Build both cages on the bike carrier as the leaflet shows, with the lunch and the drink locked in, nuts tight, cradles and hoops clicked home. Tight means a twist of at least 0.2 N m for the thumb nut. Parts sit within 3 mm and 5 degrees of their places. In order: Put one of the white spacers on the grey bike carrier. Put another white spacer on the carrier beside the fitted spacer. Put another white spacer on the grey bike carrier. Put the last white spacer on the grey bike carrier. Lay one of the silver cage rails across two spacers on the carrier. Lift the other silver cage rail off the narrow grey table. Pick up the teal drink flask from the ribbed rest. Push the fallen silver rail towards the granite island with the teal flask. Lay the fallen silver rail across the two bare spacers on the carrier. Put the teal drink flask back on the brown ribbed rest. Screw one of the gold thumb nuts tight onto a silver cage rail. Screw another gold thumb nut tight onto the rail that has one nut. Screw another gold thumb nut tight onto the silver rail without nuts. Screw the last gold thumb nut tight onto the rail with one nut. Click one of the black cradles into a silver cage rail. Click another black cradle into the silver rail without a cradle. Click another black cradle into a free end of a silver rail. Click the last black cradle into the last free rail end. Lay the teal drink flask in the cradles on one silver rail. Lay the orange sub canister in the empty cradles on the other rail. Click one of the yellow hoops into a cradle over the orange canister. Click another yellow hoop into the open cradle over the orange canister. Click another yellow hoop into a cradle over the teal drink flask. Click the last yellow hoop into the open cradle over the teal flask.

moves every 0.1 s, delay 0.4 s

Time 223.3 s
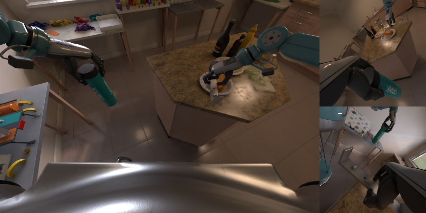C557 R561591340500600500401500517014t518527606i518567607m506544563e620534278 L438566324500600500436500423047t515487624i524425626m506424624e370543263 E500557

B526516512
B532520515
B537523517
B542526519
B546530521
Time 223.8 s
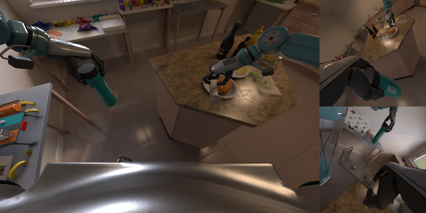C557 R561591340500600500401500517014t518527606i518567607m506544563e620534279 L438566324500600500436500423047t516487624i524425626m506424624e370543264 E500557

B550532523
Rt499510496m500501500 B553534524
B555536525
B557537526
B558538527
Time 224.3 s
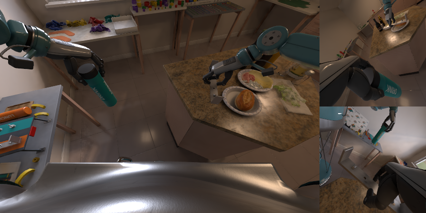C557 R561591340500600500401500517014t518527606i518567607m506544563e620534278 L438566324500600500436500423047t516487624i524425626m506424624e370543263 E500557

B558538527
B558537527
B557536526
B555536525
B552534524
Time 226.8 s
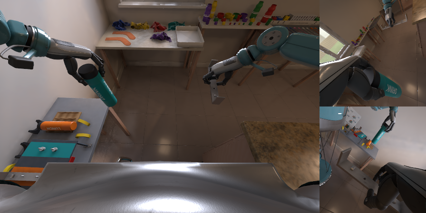C557 R561591340500600500401500517015t517527607i518567607m506545563e621534278 L438566324500600500436500423047t517487625i524425626m506425624e370543263 E500557

B514492564
Lt501462490 B515492568
B516491572
B517490575
B518490577
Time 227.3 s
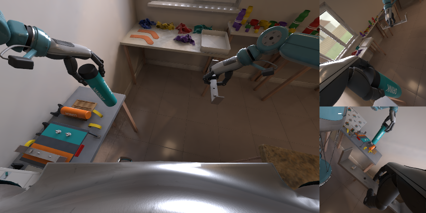C557 R561591340500600500401500517015t517527607i518567607m506545563e620534278 L438566324500600500436500423047t517487625i524425626m506425624e370543263 E500557

B518490579
B519490581
B519490582
B519490583
B519490583
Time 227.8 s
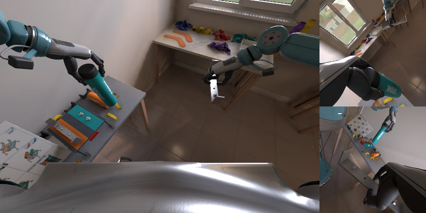C557 R561591340500600500401500517015t517527607i518567607m506545563e620534278 L438566324500600500436500423047t516487624i524425626m506424624e370543263 E500557

B519490583
B519490582
B518490581
B518490578
B517490576
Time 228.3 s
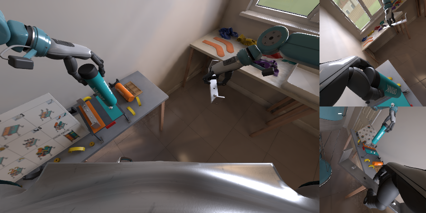C557 R561591340500600500401500517015t517527607i518567607m506545563e620534278 L438566324500600500436500423047t516487624i524425626m506424624e370543263 E500557

B517491573
B516491570
B515492566
B514492562
B513492558
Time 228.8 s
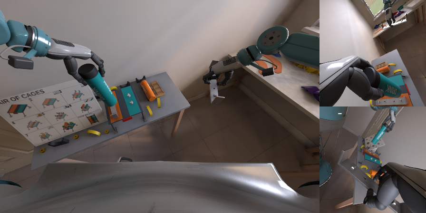C557 R561591340500600500401500517015t517527607i518567607m506545563e620534278 L438566324500600500436500423047t516487624i524425626m506424624e370543263 E500557

B512493553
B511494548
B510495542
B508495536
B506496530
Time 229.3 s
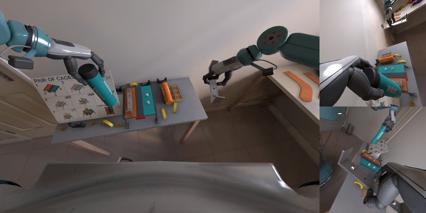C557 R561591340500600500401500517015t517527607i518567607m506545563e620534278 L438566324500600500436500423047t516487624i524425626m506424624e370543263 E500557

B505497524
B504497518
B503498512
hold
hold
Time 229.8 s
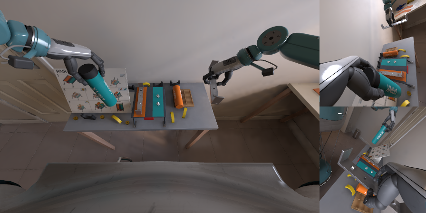C557 R561591340500600500401500517015t517527607i518567607m506545563e620534278 L438566324500600500436500423047t516487624i524425626m506424624e370543263 E500557

hold
hold
hold
hold
B507499500
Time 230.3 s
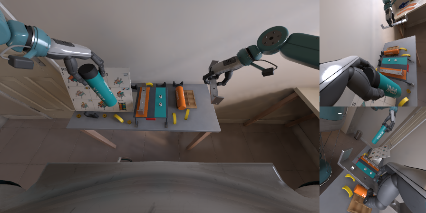C557 R561591340500600500401500517015t517527607i518567607m506545563e621534278 L438566324500600500436500423047t516487624i524425626m506424624e370543263 E500557

B521498500
B537497501
B547497501
B549496501
B544496500
B532498500
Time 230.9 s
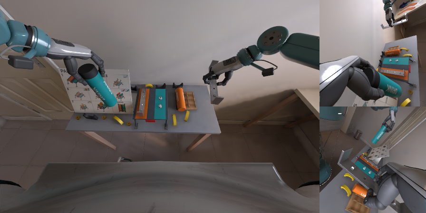C557 R561591340500600500401500517015t517527607i518567607m506545563e621534279 L438566324500600500436500423047t516487624i524425626m506424624e370543264 E500557

B515499500
hold
hold
hold
hold
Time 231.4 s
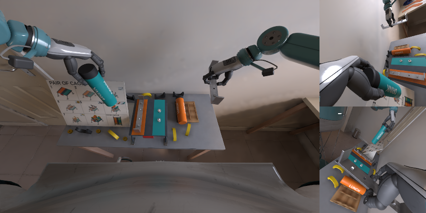C558 R561591339500600499401500517015t517527607i518567607m506545563e620534277 L438566324500600499436499423047t516487624i524425626m506424624e370543262 E500557

hold
hold
hold
R492492498
R481486496500499500500
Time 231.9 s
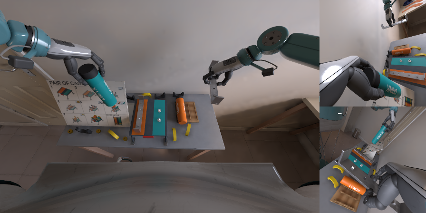C557 R561591340500600500401500517015t517527607i518567607m506545563e621534278 L438566324500600500436500423047t516487624i524425626m506424624e370543263 E500557

R468493494499498500500
R459506493499497500500
R458518494499496500500
R460525495499496500500e481507521
R462530495499497500500e480508520
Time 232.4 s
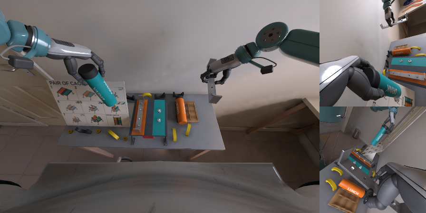C557 R553588338500600499401500515015t517527607i518567607m506545563e619533281 L438566324500600500436500423047t516487624i524425626m506424624e370543263 E500557

R464531495500498500500e479510519
R465532494500498501500e478513518
R466533493499498501500
R467534492499498500500
R466533492500498500500
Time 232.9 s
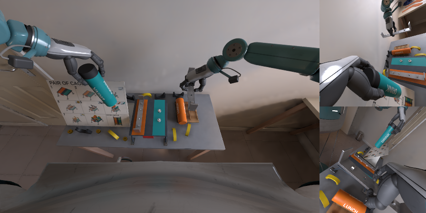C557 R532602335501600497400501509015t517527607i518567607m506545563e608537291 L438566324500600500436500423047t516487624i524425626m506424624e370543263 E500557

R466533491500498500500
R466533490500498500500e472516512
R467533490500498500500e470517511
R468532490500498500500e470518508
R474527492500498501500e475517505
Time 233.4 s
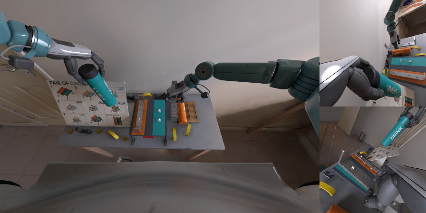C557 R513620331501600496400501505015t517527607i518567607m506545563e594547300 L438566324500600500436500423047t516487624i524425626m506424624e370543263 E500557

R482520494501498501500
R491511496
hold
hold
R501499500
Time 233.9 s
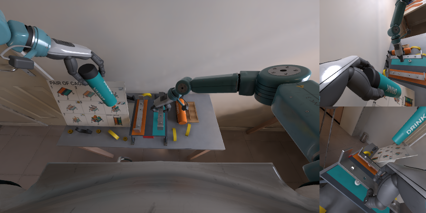C557 R499636326500600496400500501015t517527607i518567607m506545563e580556303 L438566324500600500436500423047t516487624i524425626m506424624e370543263 E500557

hold
hold
R500501500
R500503500
R500504500
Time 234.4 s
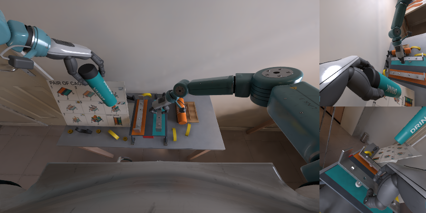C557 R498637326500600496400500501015t517527607i518567607m506545563e580556303 L438566324500600500436500423047t516487624i524425626m506424624e370543263 E500557

R500503500
R500503500
R500503500
R500503500
R500504500
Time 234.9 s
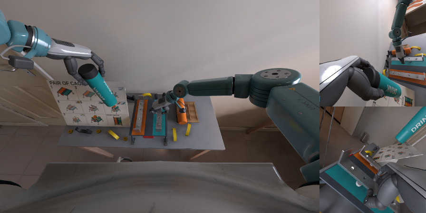C557 R498638326500600496400500501015t517527607i518567607m506545563e579557303 L438566324500600500436500423047t516487624i524425626m506424624e370543263 E500557

R500505500
R500505500
R500505500
R500505500
R500503500
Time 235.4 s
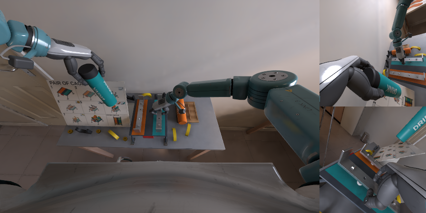C557 R498641326500600496400500501015t517527607i518567607m506545563e579559303 L438566324500600500436500423047t516487624i524425626m506424624e370543263 E500557

hold
hold
R500500499t500508497i501492496
Rt500503499i500497499
R500499500t500499500i500501500
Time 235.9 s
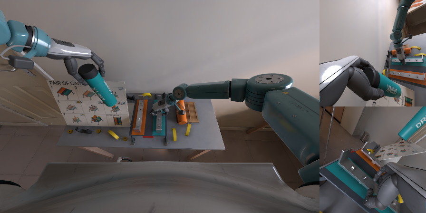C557 R498643326500600496400500501015t517527607i518567607m506545563e578561302 L438566324500600500436500423047t516487624i524425626m506424624e370543263 E500557

Rt500498500
Rt500498500i500502500
Rt500497500i500503500
Rt499495500i499505500m500499502
Rm500499505
Rm500500506
Rm500500506
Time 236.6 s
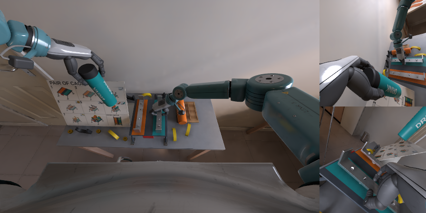C557 R498643326500600496400500501017t517525607i517569607m506545563e578561302 L438566324500600500436500423047t516487624i524425626m506424624e370543263 E500557

Rm500500506
Rm500499505
hold
hold
R500489500m500500501
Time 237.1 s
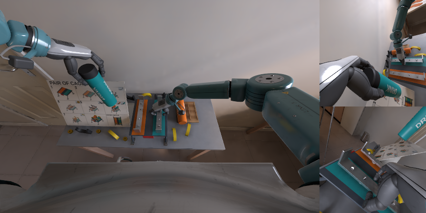C557 R498643326500600496400500501024t516520607i516574607m506544569e578561302 L438566324500600500436500423047t516487624i524425626m506424624e370543263 E500557

R500478500
R500471500
R502469500499500499500e507478504
R506468503498501500500e509478503
R512468507497503500500
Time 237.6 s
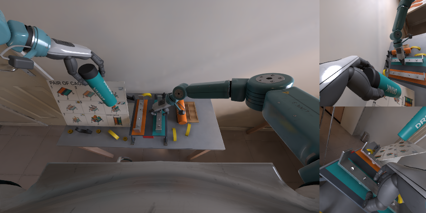C557 R498639326500600496400500501024t516520607i516574607m506544574e579558303 L438566324500600500436500423047t516487624i524425626m506424624e370543263 E500557

R523468513494507500500
R532469518492510501500 L502499500t503462490m499518494
R536469521491511502500 L511501501502501498500
R537470522491511502500 L521503503504503496500
R532472520490511502500e516489493 L527505504506503495500
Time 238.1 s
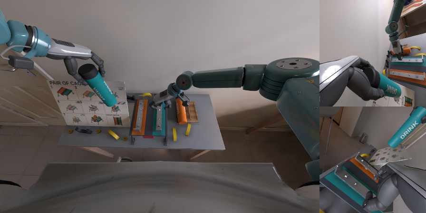C557 R502623328500600493400501505024t516520607i516574607m506544574e586547303 L438566324500600500436500423047t516487624i524425626m506424624e370543263 E500557

R525475517489512502500 L529507504507503495500
R518478514488513503500 L530507504507504494500
R512480512488513504500 L531506504506504494500
R508482511489513505500 L531506504506504494500
R506484510489513505500 L531506504506504493500
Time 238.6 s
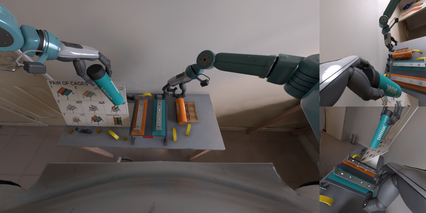C557 R519607338494597476403500525024t516520607i516574607m506544574e597542299 L447568326506600506434508426047t516487624i524425626m504425624e373547267 E500557

R504486508489513506500 L530506504506504493500
R502487507489513506500 L530507504506503494500
R501487507490512507500 L531507504506503494500
R501487507490512507500 L531506504506504493500
R500487506490513508500 L530506504506504493500
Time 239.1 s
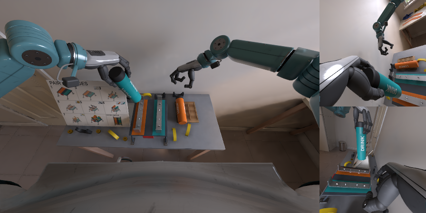C557 R524596344478589460412500548024t516520607i516574607m506544574e599542298 L464572329518597517430524433047t516487624i524425626m504425624e378555273 E500557

R500486506491513509500e508499494 L530507504506504493500
R500487505491513509500 L531507504506504493500
R500488505492513509500 L531506504506503493500
R500490504493511508500e508510493 L530507504506503493500
R500491503494509507500 L529507504506504493500
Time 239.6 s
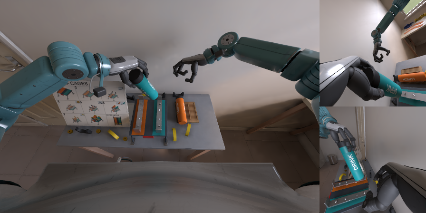C557 R523588347456576451426500567024t516520607i516574607m506544574e602542296 L481576332530592525430539441047t516487624i524425626m504425624e387565279 E500557

R500494502497506505500 L526506504505504493500
R500498501499502502500 L522504503504503494500
L513502502
Lt502462490m501518494
hold
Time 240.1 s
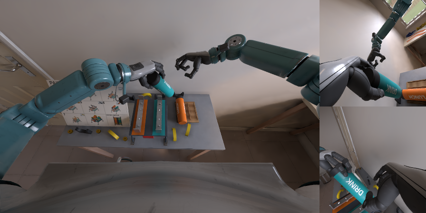C557 R523582350437561453441501581024t516520607i516574607m506544574e605545293 L498580335543585532431553450047t516487624i524425626m504425624e397575282 E500557

hold
hold
Ri500500501 L500499500501500499500
Rt501498504i500503506m500500504
Rt502490513i501513515m499504522 L499499499
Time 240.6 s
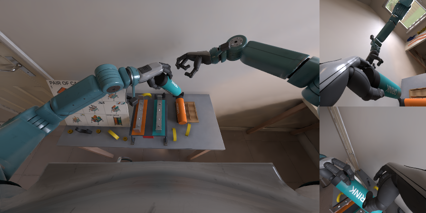C557 R523582350436561453441500581024t516520607i516574607m506544574e605545293 L503581335546582533433557453047t516487624i524425626m505424625e400577282 E500557

Rt501479517i503524516m498526543
Rt501472512i505526510m500552545
Rt500477505i505515504m500557530
Rt498488500i505505501m502541510
Rt497495499i503503499m501520500
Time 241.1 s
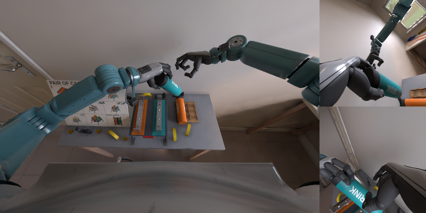C557 R523582350436561453441500581033t518515615i516582618m506544587e605545293 L503581335547582533433557453047t516487624i524425626m505424625e400577282 E500557

Rm501507499 L500498500
hold
Rt500499500
hold
hold
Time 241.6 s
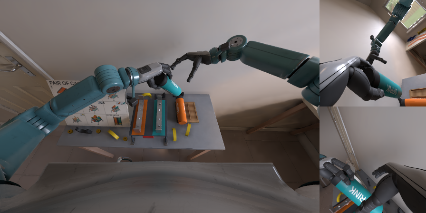C557 R523582350436561453441500581096t516489623i523603625m506605625e605545293 L503581335547582533433557453047t516487624i524425626m505424625e400577282 E500557

R499501499t500504501i501502499m500499500
R494505495t500510501i501497500m500494500
R489511492t500511501i501491500m500488500
R486514490499501501500t500513500i500493499m500488500
R486514489t500507500m500488500
R488512490t500506500i500495499m500495500
R489511492t500504500i500497499m500495500
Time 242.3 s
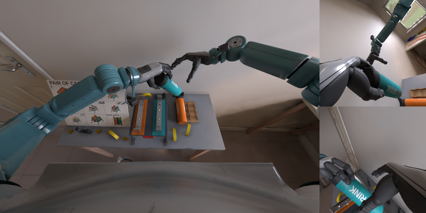C557 R521584349436561453441500581091t516494624i524597627m506603625e605546293 L503581335547582533433557453047t516487624i524425626m505424625e400577282 E500557

R490510493i500501500m500499500
R491509493t500509500i500499500m500496500
R491508493t499501500m500498500
R492507494i500497500
R495504497
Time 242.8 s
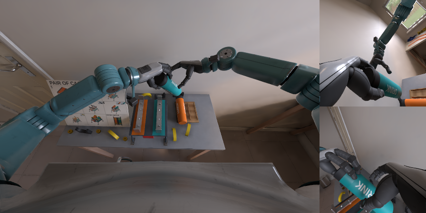C557 R514590344435560453442501581069t516505624i524588625m506590625e605550293 L503581335547582533433557453047t516487624i524425626m505424625e400577282 E500557

Rt500498500
hold
Rt500503500i500497500m500497500
Rt500505500i500495500m500495500
Rm500495500
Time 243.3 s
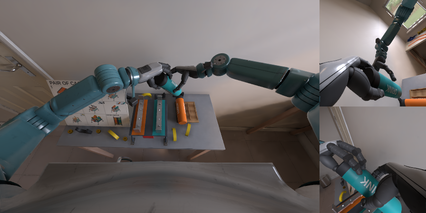C557 R510594341435560453442501582066t515507624i524588625m506588625e604551293 L503581335547582533433557453047t516487624i524425626m505424625e400577282 E500557

Rt500505500i500495500m500495500
Rt500504500i500495500m500495500
Rt500504500i500495500m500495500
Rt500499500i500495500m501500500
R500500499t500508499i500497499m500497499
Rt501518498i499493499m500493498
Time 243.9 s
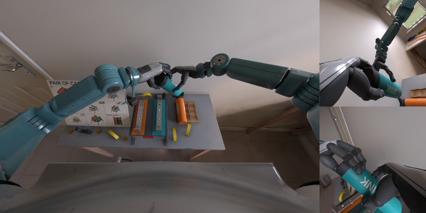C557 R511594341435560453442501582055t515512624i524582625m506582625e604551293 L503581335547582533433557453047t516487624i524425626m505424625e400577282 E500557

Rt502526496i499490499m499489498
Rt502523496i499489499m500489498 Lt501462490
Rt502524495i499487498m500487497
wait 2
L500500500500500500500t500480497i499509498m500510497
Lt501500500i500501500m500501500
Lt500501500i500499500m500499500
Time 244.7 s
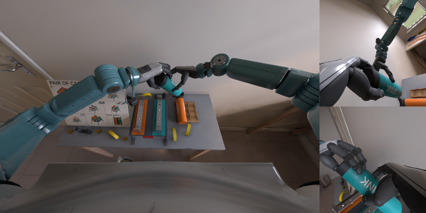C557 R511594341435560453442500582050t515515624i524579625m507579625e604551293 L503581335547582533433557453048t515487624i524425626m506424625e400577282 E500557

R500499500 Lt500501500i500498500m500498500
Lt500501500i500497500m500498500
Lt500501500i500497500m500497500
Lt500505499i500492499m500492500
Lt499508500i500487500m500486501
Lt499509500i499486500m501486501
Lm501492500
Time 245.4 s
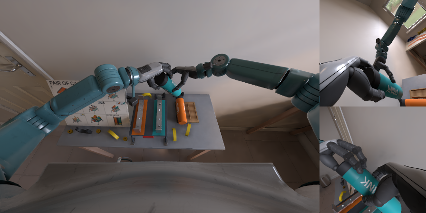C557 R511594341435560453442501582050t514515624i523579625m507579625e604551293 L503581336547582533433557453054t516491625i524422626m506422625e400577282 E500557

hold
hold
Lt500499500
hold
hold
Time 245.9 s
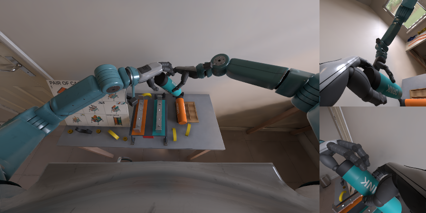C557 R510594341435560453442501582050t514515624i523579625m507579625e604551293 L503581336547582533433557453078t515500624i523406626m507407625e400577282 E500557

L495492496t500501500i500499500m500499500
L490483493
L485478491
R501499501 L481480490t500497500i500502500m500503500
R509500505 L473486491t500495500i500507500m500505500e473481488
R516502510 L465494493t500495500i500510500m500505500
R521504511502497498500 L460499495t500495500i500504500m500505500
R522506509504493495500 L459502495t500495500i500504500m500505500
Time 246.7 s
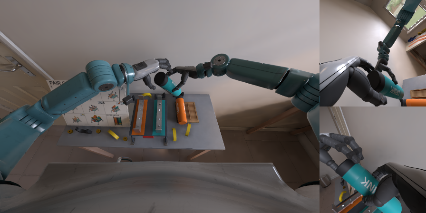C557 R511594341435560453442500582050t514515624i523579625m507579625e604551293 L498574333547582533433557453080t515501624i524406626m507406625e394572281 E500557

R521507507506490493500e495494506 L459502495t500495500
R518508504508488491500 L459503495t500496500m500502500
R517509502509487490500t504524495 L458503495t501484499i500508499m500507499
R517509501509486490500 L460503496t500496500i500501500m500502500
R517509501510486491500 L467502497t500502500i500499500m500499500
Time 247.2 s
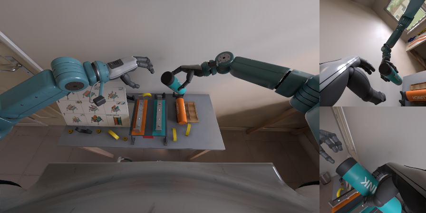C557 R520597346441564452437500578050t514515624i523579625m507579625e603552293 L478572329547582533433558453065t515494624i523414626m506414625e376560266 E500557

R516509501510487492500 L475501497
R516509501510487493500 L486501498t500505500m500498500
R517509501511486493500
R517510501512486493500 L500500500
R517510501512487494500
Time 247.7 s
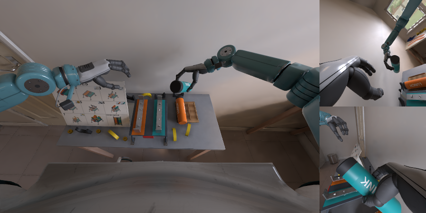C557 R530603347465581453420500560050t515514624i523579625m507579625e600550296 L458573327547582533433558453056t515488624i523417626m506417625e366547251 E500557

R517510500512487495500
R517509499512487495500
R517510499512486496500e505497497
R518511500512486497500
R518513500512487497500
